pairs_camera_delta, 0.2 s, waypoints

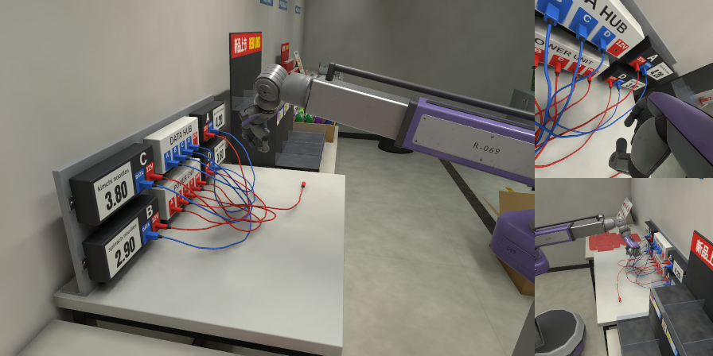R -26 -78 1017, 20 86 48, -58 -29 76, 7, tips 17 29 104, 18 66 105, 6 36 87, -9 31 78, -18 32 70. Base. Camera 1354, 2 -92 -39

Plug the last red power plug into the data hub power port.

position x=+26 y=+8 z=+28 rotation rx=+4.3 ry=-4.5 rz=-7.3 grip=-1 thumb thumb_x=+0 thumb_y=+1 thumb_z=+1 index index_x=+0 index_y=+0 index_z=+0 middle middle_x=+0 middle_y=+0 middle_z=+0 ring ring_x=+0 ring_y=+0 ring_z=+0 little little_x=+0 little_y=+0 little_z=+1 | base forward=+0 left=+0 turn_left=+0.0
